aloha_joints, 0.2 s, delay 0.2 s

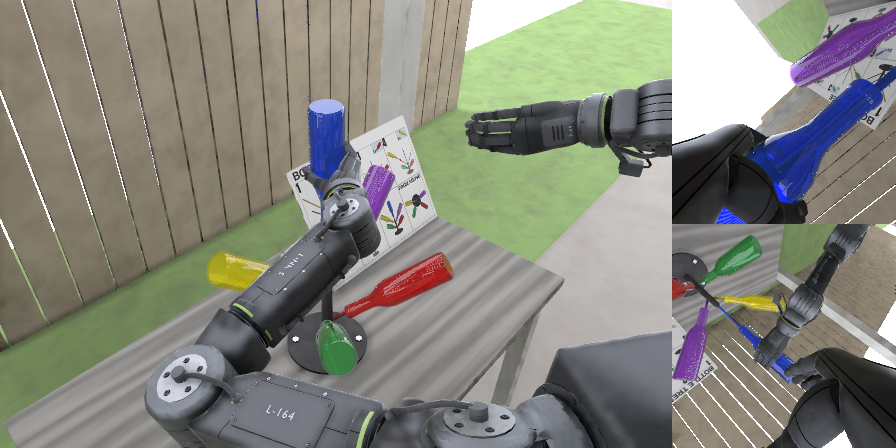R joints 96 37 -63 123 -120 62 137, 503 2 542, 97 11 -22, -16 96 -24, 81, tips 13 -11 103, 18 89 104, 3 90 105, -10 90 102, -24 88 86. L joints 60 54 -57 114 1 -51 -19, 646 247 424, 84 54 -2, -54 84 0, 35, tips 13 -18 103, 18 -76 107, 4 -54 106, -10 -63 102, -23 -71 91. Torso joints 699. Base. Camera -120 373 876, 79 -16 -60, -20 -98 1
[1.055, 0.944, -0.990, 1.995, 0.009, -0.894, -0.325, 0.43, 0.013, -0.018, 0.103, 0.018, -0.076, 0.107, 0.004, -0.054, 0.106, -0.010, -0.063, 0.102, -0.023, -0.071, 0.091, 1.670, 0.643, -1.097, 2.150, -2.100, 1.082, 2.386, 1.00, 0.013, -0.011, 0.103, 0.018, 0.089, 0.104, 0.003, 0.090, 0.105, -0.010, 0.090, 0.102, -0.024, 0.088, 0.086, 0.699, 0.000, 0.000, 0.000]

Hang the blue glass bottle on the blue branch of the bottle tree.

[0.880, 0.921, -0.996, 1.952, -0.227, -0.826, -0.190, 0.24, 0.015, -0.051, 0.092, 0.017, -0.063, 0.108, 0.004, -0.042, 0.102, -0.010, -0.063, 0.101, -0.023, -0.070, 0.091, 1.670, 0.643, -1.097, 2.151, -2.101, 1.082, 2.387, 1.00, 0.013, -0.011, 0.103, 0.017, 0.089, 0.104, 0.003, 0.090, 0.105, -0.010, 0.090, 0.102, -0.024, 0.088, 0.086, 0.699, 0.000, 0.000, 0.000]
